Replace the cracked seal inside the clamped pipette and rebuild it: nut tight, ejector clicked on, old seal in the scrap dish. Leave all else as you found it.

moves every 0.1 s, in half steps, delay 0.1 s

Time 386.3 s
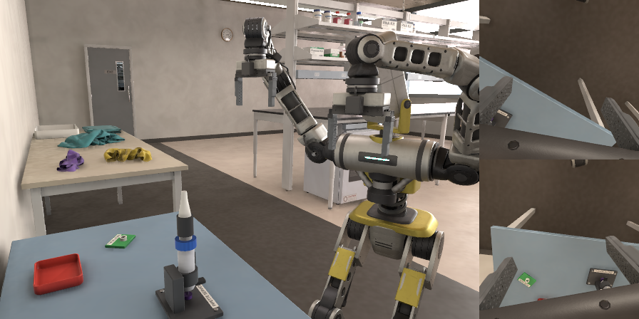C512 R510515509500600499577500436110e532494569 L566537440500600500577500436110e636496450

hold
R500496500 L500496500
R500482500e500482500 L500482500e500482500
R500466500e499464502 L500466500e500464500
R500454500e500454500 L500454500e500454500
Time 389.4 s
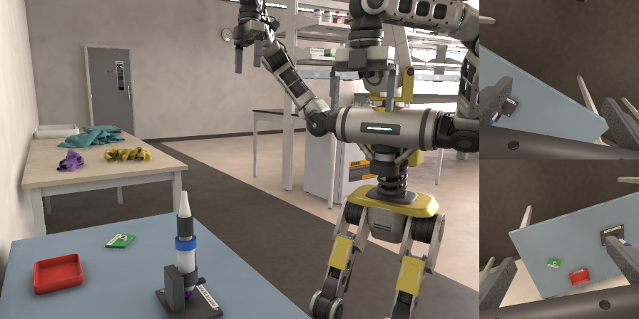C512 R504488521495598482538485409110e531476585 L566514440500600500577500436110e636472450

R482494540480546496500e497528547
R482496540477548492500e496532549
R480500539476548489500e494536548
R479502537475550487500e492542547
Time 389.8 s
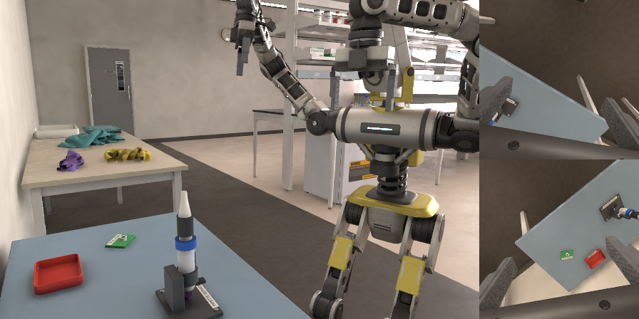C512 R500487530492594468504468405110e530483595 L566514440500600500577500436110e636472450

R480504535474552484500e491546544
R483504534471552483500e492550542
R482506531470552480500e491556540
R482508527469552475500e488560536
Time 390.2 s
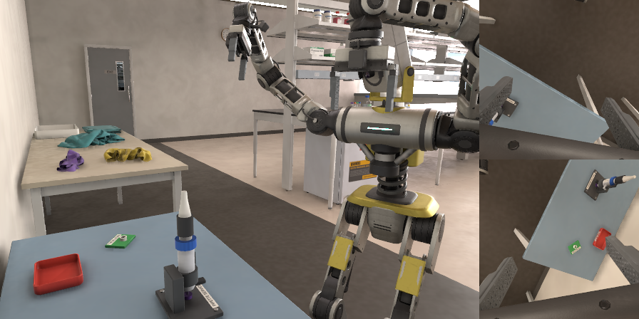C512 R496488537489587452464451420110e528494604 L566514440500600500577500436110e636473450

R482510521466550472500e483562529
R486510516465548469500e481566524
R487510510465548465500
R488510501464546462500
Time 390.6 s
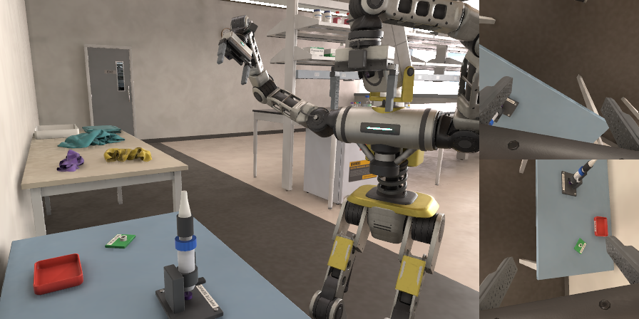C512 R492490541487575436428448454110e524508609 L566514440500600500577500436110e636472450

R490508493464542458500
R493506486464538453500
R496508479465534450500
R499508467467530446500
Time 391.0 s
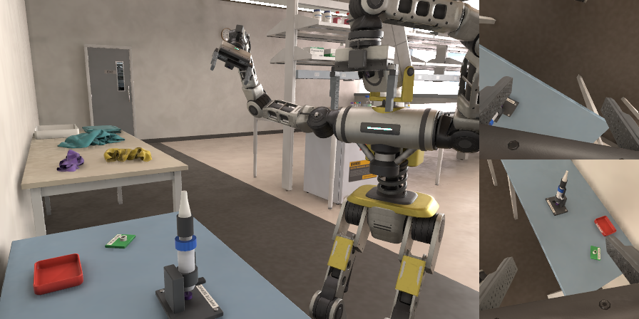C512 R491492538489560421405469489110e518523608 L566514440500600500577500436110e636472450

R502512455472524440500
R508516442478518431500e468546459 Le502500501
R516524428488510429500e461540450
R526528417497504427500e462530444
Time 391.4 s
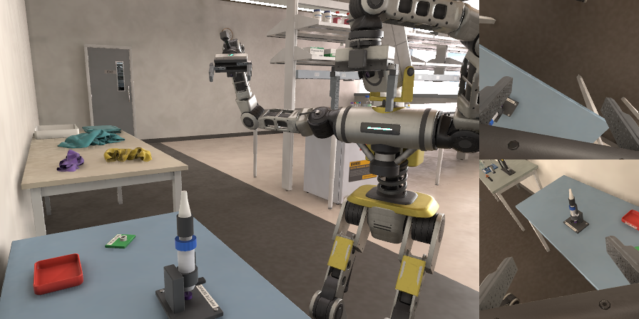C512 R492495526504549413401516504110e511533600 L566514440500600500577500436110e636472450

R528532416506500433500e468518449
R531532424513496440500e476510456
R536532428518496445500e476500455
R541530428521496448500e479494458
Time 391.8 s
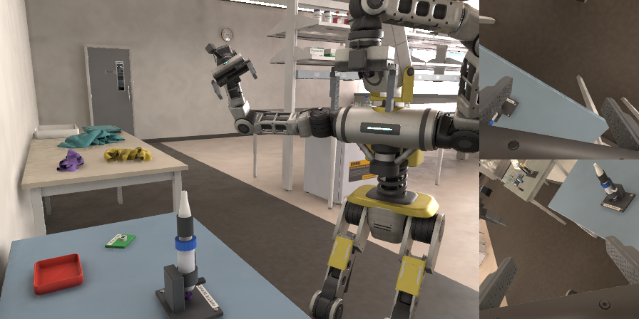C512 R500502509529550418419558507110e505535589 L566514440500600500577500436110e636472450

R546528431526498450500e481494454
R549526434529498454500e482488453
R552526436531500459500e484482456 Le501496498
R555526441534502463500e488478458 Le501502498
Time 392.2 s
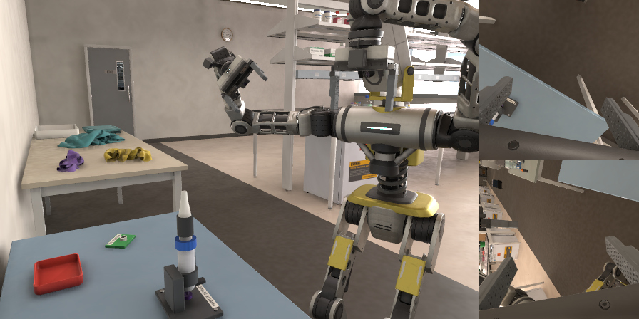C512 R510508495547553430442579521110e502532579 L565514440500600500577500436110e636472450

R554526447537502466500e489474456 Le499504502
R552524451540504469500e492470455
R550526456541508472500e495470463
R547528462541510477500e498466466
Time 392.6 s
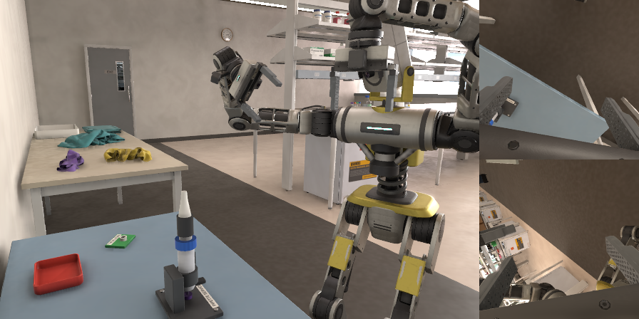C512 R522514484558560445462580547110e500526570 L566514440500600500577500436110e636472450

R542528468543512482500e500464470
R534530473543516486500e502462470
R522534479544522493500e504462476
R509536489545526498500e505464483
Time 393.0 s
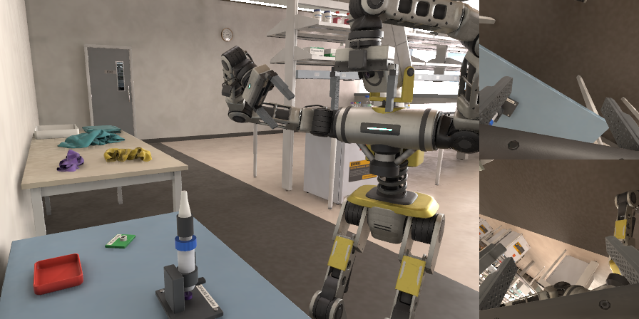C512 R529520478559570459477563574110e500518563 L566514440500600500577500436110e636472450

R495538498545530502500e507462488
R481538504542534508500e509464495
R468536512543538512500e510466498 L500500500
R461534520541542516500e511466500
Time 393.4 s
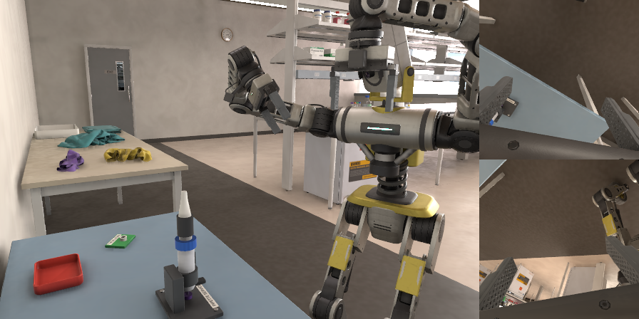C512 R526528479546584471496535594110e502511562 L566514440500600500577500436110e636472450

R454530525538544519500e511468505
R447524531535544520500e510472507
R445520535530542520500e510474507
R448514534529540519500e509478509
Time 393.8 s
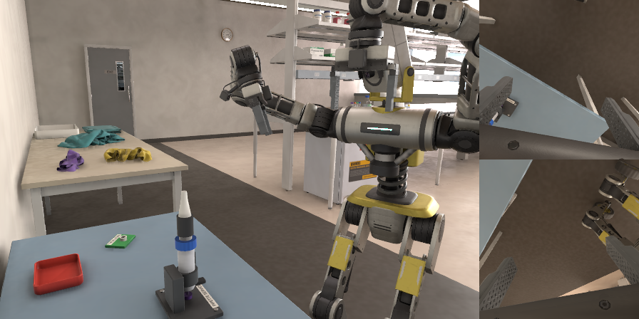C512 R515534485525595482525511596110e504505563 L566514440500600500577500436110e636472450

R452510534524538519500e509480509
R455506533521536518500e509482510
R459502532517532516500e508484508
R466500528513528515500e506488507
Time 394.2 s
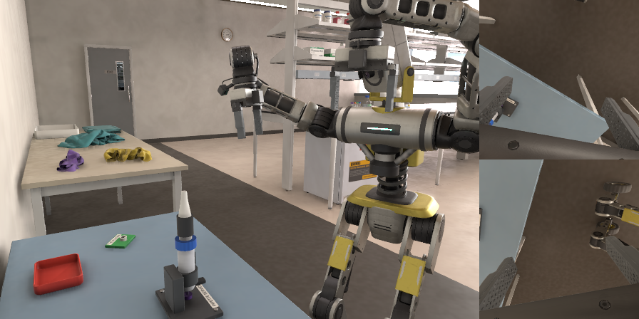C512 R505535492509599493549502587110e506501565 L566514440500600500577500436110e636472450

R472500523512524512500e507490505
R479500519509518510500e505492504
R485498515508512508500
R489498510505508504500
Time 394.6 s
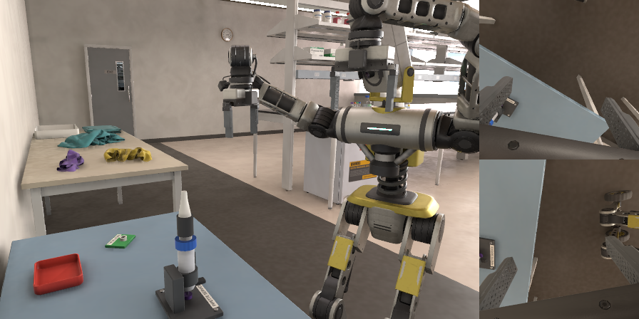C512 R500535497501600499561500579110e507499566 L566514440500600500577500436110e636472450

hold
hold
hold
B503500499
B510500496
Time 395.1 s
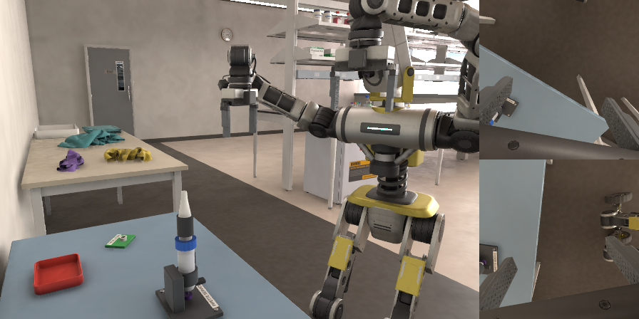C512 R499535497500600500562500578110e507499566 L565514440500600500577500436110e635472450

B521500492
B532500489
B543499485
B551499482
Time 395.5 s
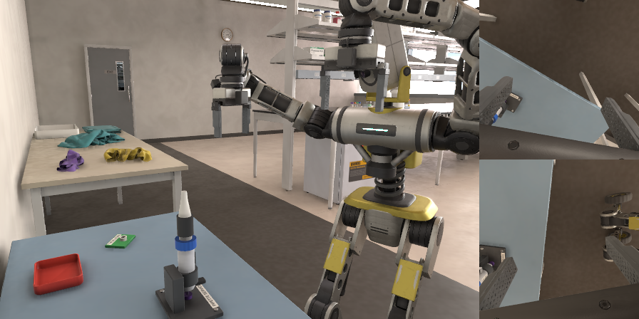C512 R490535491500600500565500576110e500499560 L554514432500600500575500433110e625472440

B558499479
R500502500500502500500 B563499477
B566498476
R497500501 B567498475
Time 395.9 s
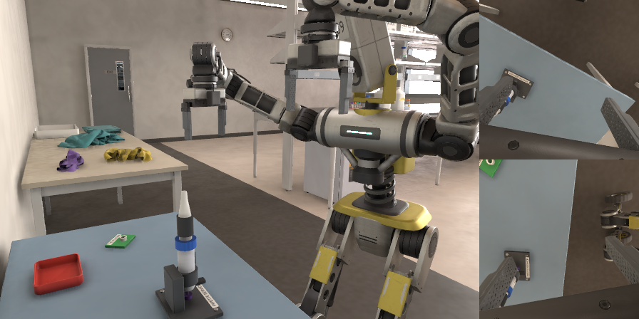C512 R470535481500600500570500571110e484499549 L530514417500600500570500429110e601472420

B567499476
B564499477
L500500500 B559499479
B553499481
